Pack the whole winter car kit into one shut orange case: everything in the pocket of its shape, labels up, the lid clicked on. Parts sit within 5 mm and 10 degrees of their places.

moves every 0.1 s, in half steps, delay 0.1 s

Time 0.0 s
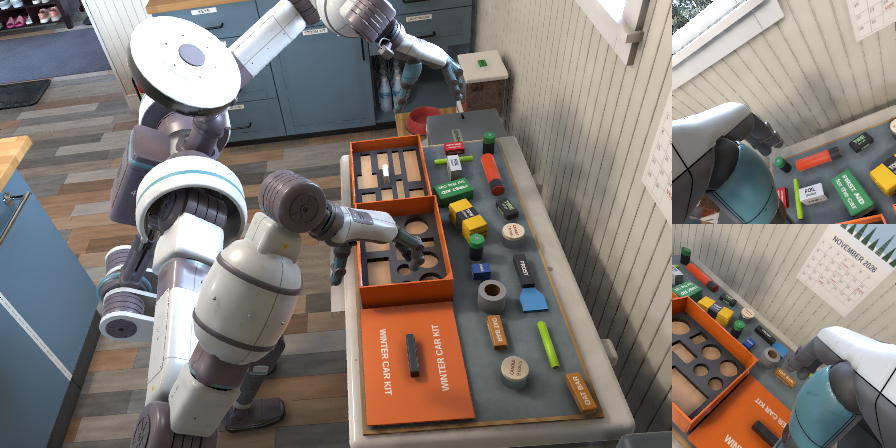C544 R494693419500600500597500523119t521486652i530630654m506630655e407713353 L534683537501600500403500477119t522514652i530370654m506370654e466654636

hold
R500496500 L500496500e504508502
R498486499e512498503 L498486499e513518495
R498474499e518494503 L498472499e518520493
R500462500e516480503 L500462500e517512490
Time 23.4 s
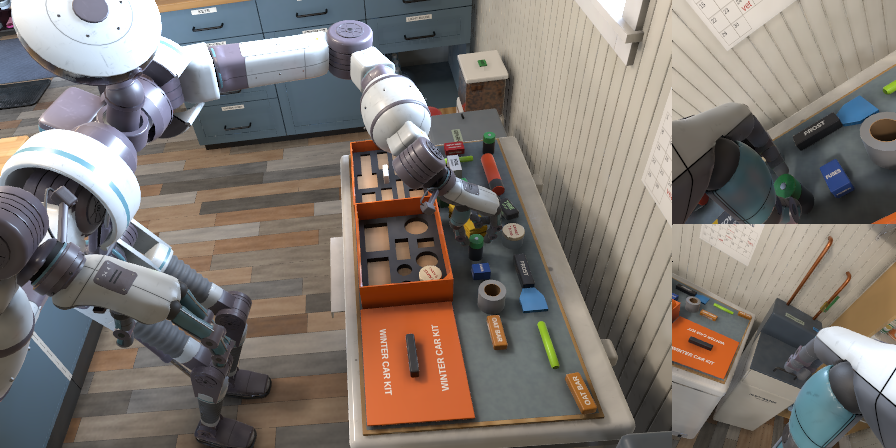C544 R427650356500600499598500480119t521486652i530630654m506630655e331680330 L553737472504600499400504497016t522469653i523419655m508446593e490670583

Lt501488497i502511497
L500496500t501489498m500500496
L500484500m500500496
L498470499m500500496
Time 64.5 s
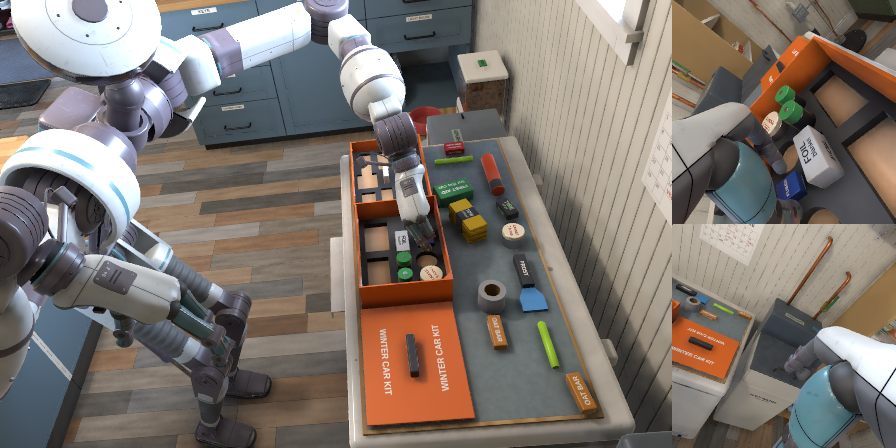C544 R427650356500600499598500480119t521486652i530630654m506630655e331680330 L524742482528596495495507600025t522473653i522412655m509444586e476659614

L500478500t500498500m499501505
L500466500t500496500
L500462500t500496500m500500502
L500472500
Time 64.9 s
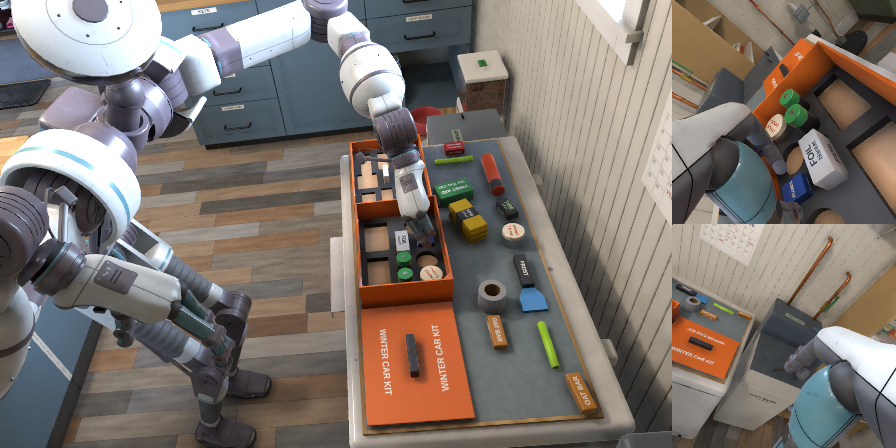C544 R427650356500600499598500480119t521486652i530630654m506630655e331680330 L524736482528596495495507600022t522472653i522413655m508446592e475657615

hold
hold
hold
L503476499t500504500i500497500e500484500
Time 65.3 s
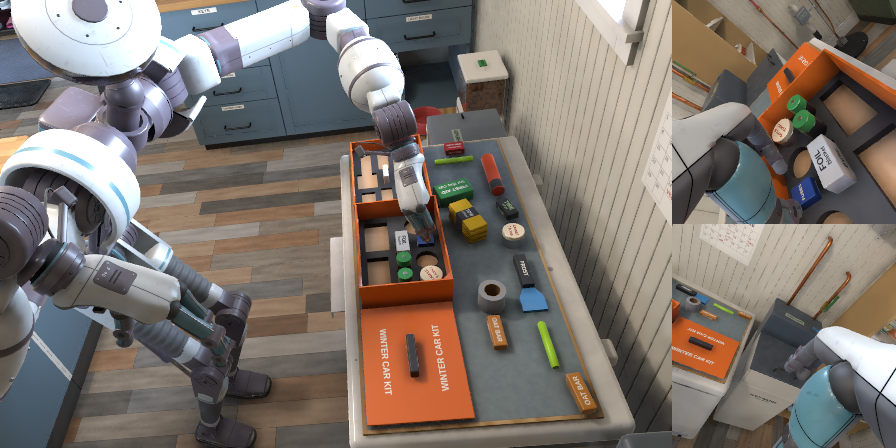C544 R427650356500600499598500480119t521486652i530630654m506630655e331680330 L524734482528596495495507600021t522471653i522413655m508446593e475656615

L506450502502500501500t500507500i499493500e497470501
L515434506502496505500t500510500i499490500e497466503
L527438514501492509500t500511500i499489500e497472503
L543464523501488513500t500512500i500489500e501488498
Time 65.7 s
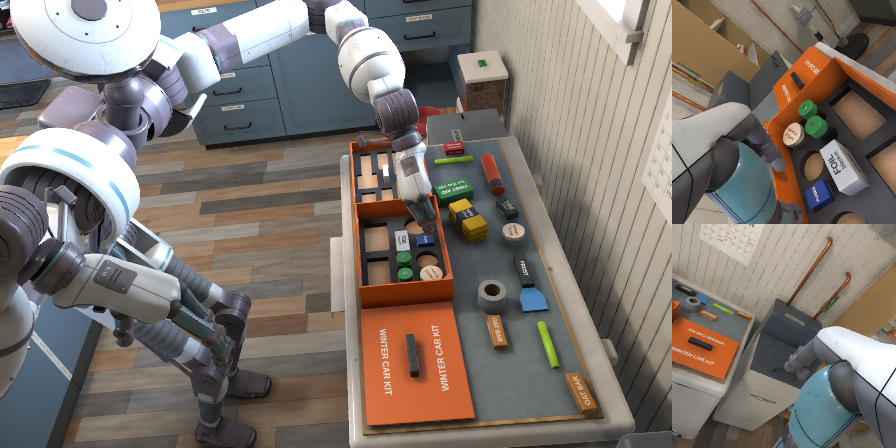C544 R427650356500600499598500480119t521486652i530630654m506630655e331680330 L526724483526597496493506600032t521478653i522405655m508446593e475650616

L558482527500484515500t500512500i500489500e502492496
L569514532501480518500t500512500i500489500
L578530536500478520500t500511500i500489500
L571544537500480520500t500511500i500489500
